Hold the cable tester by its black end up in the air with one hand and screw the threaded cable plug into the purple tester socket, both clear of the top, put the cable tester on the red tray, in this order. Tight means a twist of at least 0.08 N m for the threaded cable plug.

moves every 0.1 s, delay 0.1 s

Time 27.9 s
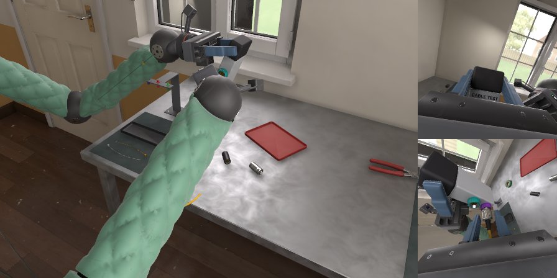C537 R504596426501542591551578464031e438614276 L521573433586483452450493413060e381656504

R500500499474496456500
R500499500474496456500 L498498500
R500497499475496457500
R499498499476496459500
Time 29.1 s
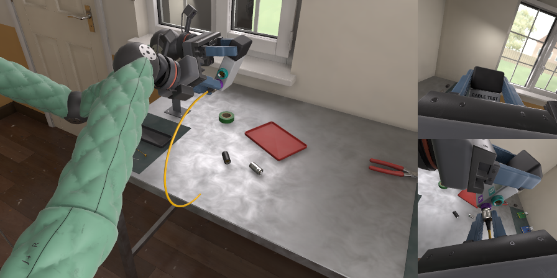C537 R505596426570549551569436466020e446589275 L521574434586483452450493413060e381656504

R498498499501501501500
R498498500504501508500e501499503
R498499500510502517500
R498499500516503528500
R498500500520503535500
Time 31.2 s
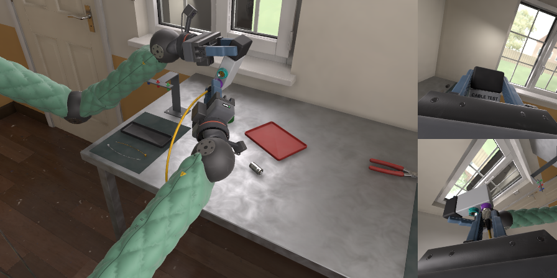C537 R504595427503473596446580525020e418651288 L521574434586483452450493413060e381656504

R500499499506502512500
R500499499502501504500
hold
hold
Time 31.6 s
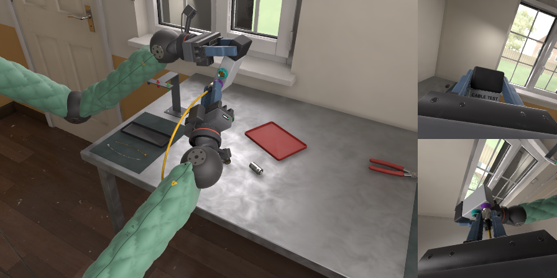C537 R504595426512464592431564534020e413656291 L521574434586482452450493413060e381656504

hold
hold
hold
hold
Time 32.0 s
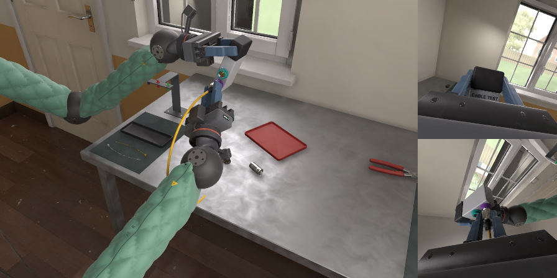C537 R504595426512464592431564534020e413656291 L521574434586482452451493413060e381656504

hold
hold
hold
hold
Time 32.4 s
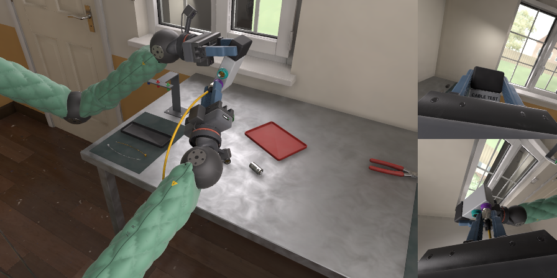C537 R504595426512464592431564534020e413656291 L521574434586482452451493413060e381656504

hold
hold
hold
hold
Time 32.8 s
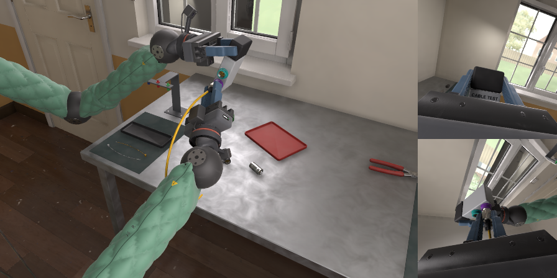C537 R504595426512464592431564534020e413656291 L521574434586482452451493413060e381656504

hold
hold
hold
hold
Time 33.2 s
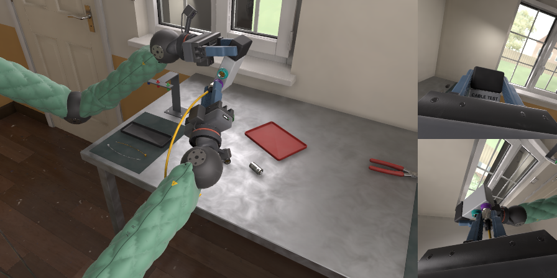C537 R504595426512464592431564534020e413656291 L521574434586482452450493413060e381656504

hold
hold
hold
hold
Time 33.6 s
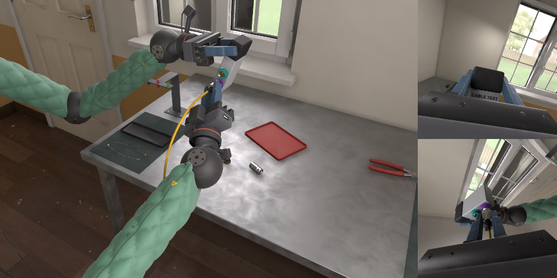C537 R504595426512464592431564534020e413656291 L521574434586482452450493413060e381656504

hold
hold
hold
hold
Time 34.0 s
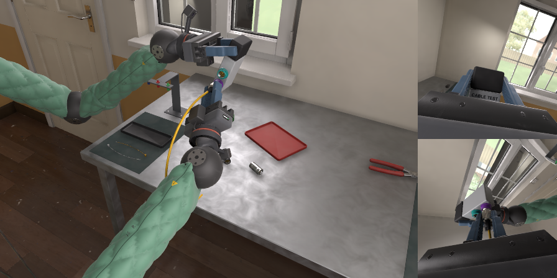C537 R504595426512464592431564534020e413656291 L521574434586482452450493413060e381656504

hold
hold
hold
hold
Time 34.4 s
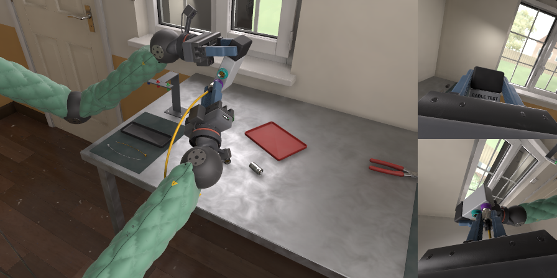C537 R504595426512464592431564534020e413656291 L521574434586482452451493413060e381656504

hold
hold
hold
hold
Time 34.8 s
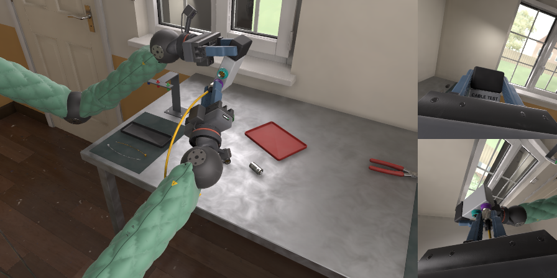C537 R504595426512464592431564534020e413656291 L521574434586482452451493413060e381656504

hold
hold
hold
hold
hold
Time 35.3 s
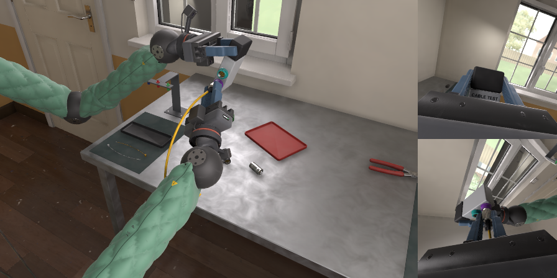C537 R504595426512464592431564534020e413656291 L521574434586482452450493413060e381656504

hold
hold
R499498499500500500511
hold
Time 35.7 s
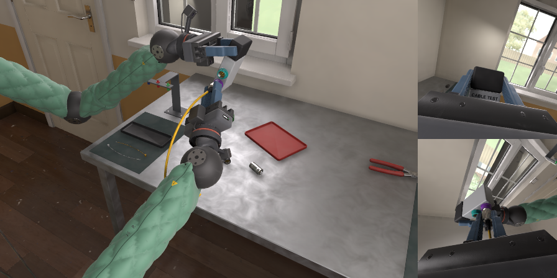C537 R504595426512464592431564534020e413656291 L521574434586482452451493413060e381656504

hold
hold
R498499500498500497500
R498499500492499487500
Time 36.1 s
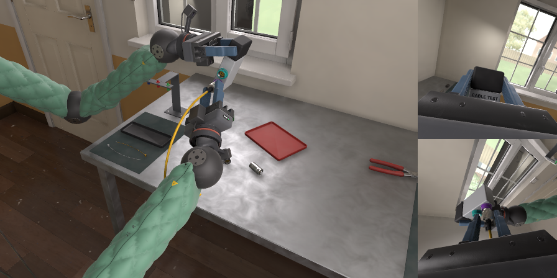C537 R504595426512465593432565533031e414655290 L521574434586483452450493413060e381656504

R498498500486498476500
R498499500481497467500
R498499500477496460500
R498500499475495458500
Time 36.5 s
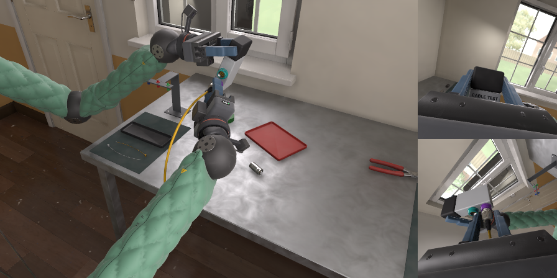C537 R504595427496490599470595509031e424641284 L521574434586483452450493413060e381656504

R498499499474495456500e530452490
R498499499474496455500
R499500499474496455500
R499499499474496456500
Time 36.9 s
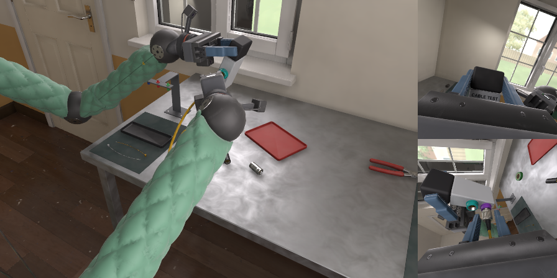C537 R504596427496527596529592475031e433625279 L521574434586483452450493413060e381656504

R499499499474496456500
R499499499474496456500
R500499499474496456500
R500499499474496456500
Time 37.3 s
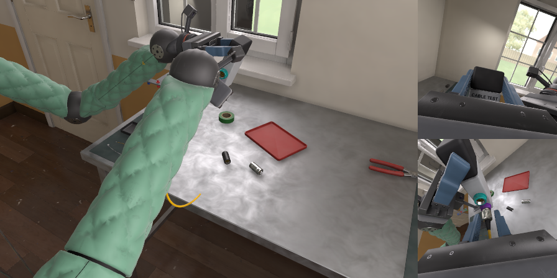C537 R504597426525560576582529450031e442600273 L521574434586483452450493413060e381656504

R500498499475496456500
R500498499477497459500
R500498499479497463500
R500497500482498469500
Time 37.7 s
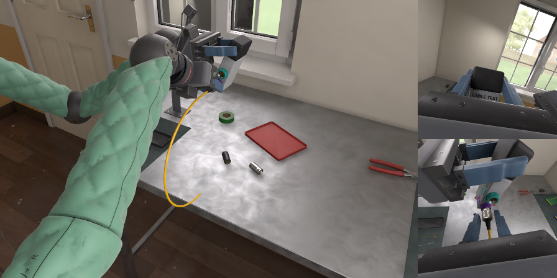C537 R505596426559557557581459457031e445590274 L521574434586483452450493413060e381656504

R499498500485498475469
R498498500492499487500
R499498499498500496500
hold
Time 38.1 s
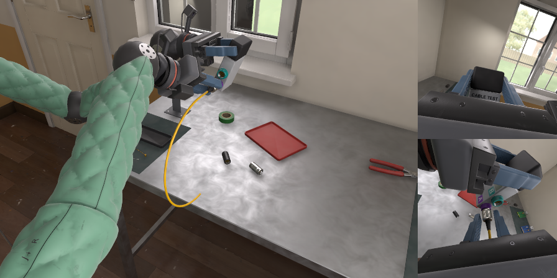C537 R505596426571550550569436466020e446588275 L521573434586483452451493413060e381656504

hold
hold
R498499500501500502500
R498499500505501509500
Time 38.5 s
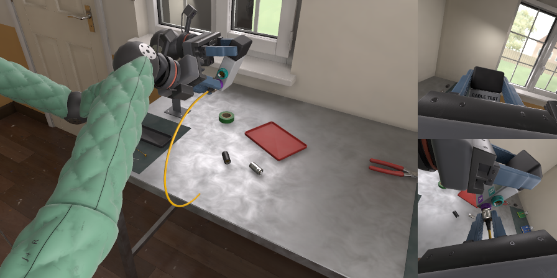C537 R505596426570550551570437466020e446588275 L521574434586483452451493413060e381656504

R498499500511502518500e499505501
R498499500517503528500
R498499500520504535500
R498499500522504539500
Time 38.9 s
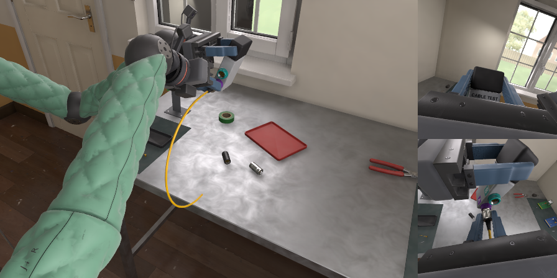C537 R505596426549562562586479453020e445592274 L521574434586482453451493413060e381656503

R498499500523504539500
R498499500523505539500
R498499500523505539500
R499498500522505539500
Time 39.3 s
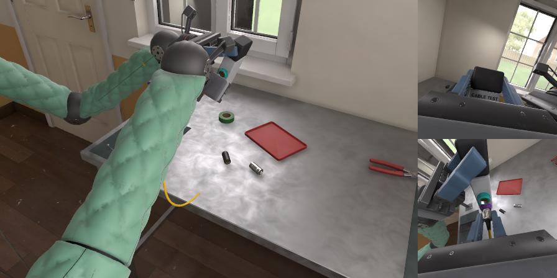C537 R504596426516556582575547453020e441604274 L521574433586482452451493413060e381656504

R499498500522504539500
R499498501522504539500
R499498500522505539500
R499498500522505540500
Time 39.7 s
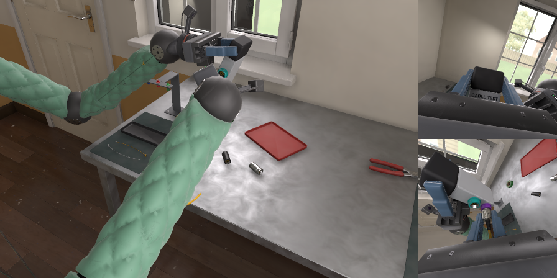C537 R504596427495527596529592475020e435622278 L521573433586482452450493413060e381656504

R499498500522505540500
R499498500522504540500
R500498500522504540500
R500498500522504540500
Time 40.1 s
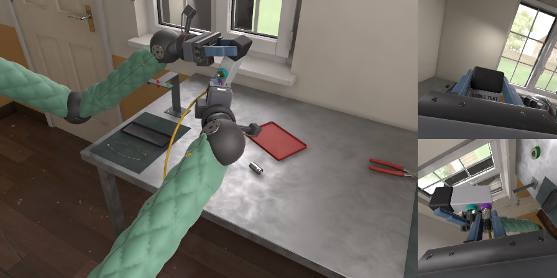C537 R504595427495489599470595509020e424641284 L521574433586483452451493413060e381656504

R500497499521504538500
R500498499517503531500
R500498499511502521500
R500498499506501511500
